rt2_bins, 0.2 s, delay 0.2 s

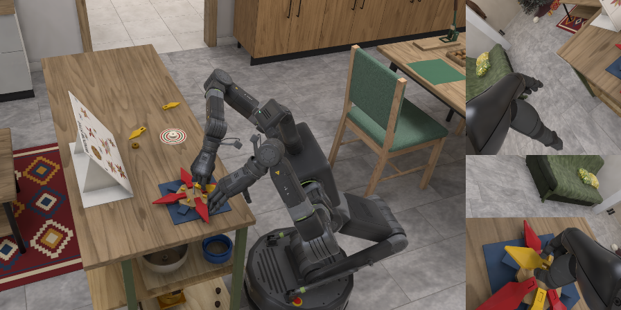R 475 13 865, 0 -1 -100, 59 80 -1, 8, tips 15 31 124, 16 63 126, 6 45 63, -10 43 56, -22 41 51. L 459 328 1082, 0 0 -100, -100 0 0, 96, tips 15 12 123, 21 -106 124, 4 -106 125, -13 -107 122, -28 -104 102. Base. Camera 719 1315 2103, -20 -75 -63, -98 21 5

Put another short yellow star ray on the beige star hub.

0 128 128 125 128 128 129 255 128 128 128 128 128 128 128 128 128 128 128 128 128 128 128 128 128 128 128 128 128 0 128 128 128 128 128 128 128 128 128 128 128 128 128 128 128 128 128 128
